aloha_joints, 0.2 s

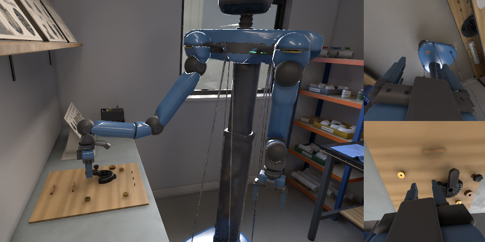R joints 36 31 71 -1 -101 3, 513 -539 965, 1 -2 -100, -63 -77 1, 39. L joints 5 -20 131 0 -111 -5, 300 234 954, 0 0 -100, 0 -100 0, 94. Torso joints 789. Base. Camera 1202 274 1541, -86 -42 -30, -45 89 4
[0.081, -0.353, 2.285, -0.002, -1.930, -0.079, 1.00, 0.637, 0.538, 1.235, -0.012, -1.756, 0.046, 0.41, 0.789, 0.000, 0.000, 0.000]

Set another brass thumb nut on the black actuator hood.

[0.082, -0.353, 2.286, -0.001, -1.930, -0.080, 1.00, 0.558, 0.576, 1.113, -0.003, -1.675, -0.013, 0.41, 0.789, 0.000, 0.000, 0.000]
